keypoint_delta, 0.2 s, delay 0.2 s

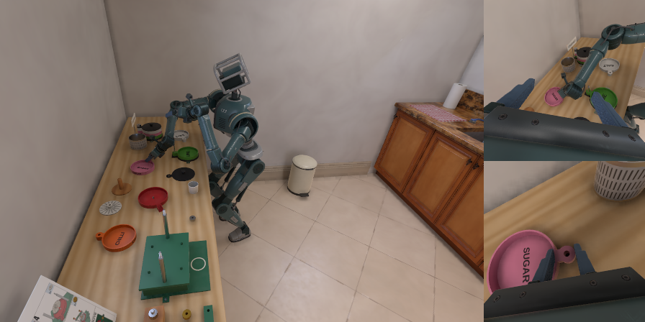R -542 944 1415, -69 72 12, 17 0 99, 37. L -313 597 1311, -70 48 53, 71 42 57, 110. Base. Camera 1769, 4 55 84, 100 -7 0

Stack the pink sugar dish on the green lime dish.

R503466508506499522490499449
